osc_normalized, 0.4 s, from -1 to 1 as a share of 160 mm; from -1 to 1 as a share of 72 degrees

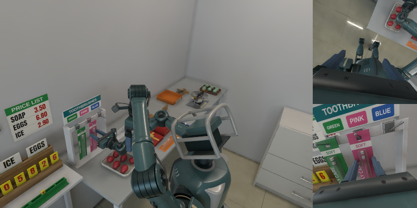R 691 -119 198, 99 -16 5, -16 -99 0, 40. L 294 117 475, 0 0 -100, 0 -100 0, 110. Base. Camera -9 734 1040, 31 -81 -50, -92 -39 8

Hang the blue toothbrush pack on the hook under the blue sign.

[-0.130, -0.017, -0.003, 0.026, 0.010, 0.000, 0.27, 0.000, 0.000, 0.000, 0.000, 0.000, 0.000, -1.00, 0.000, 0.000, 0.000]
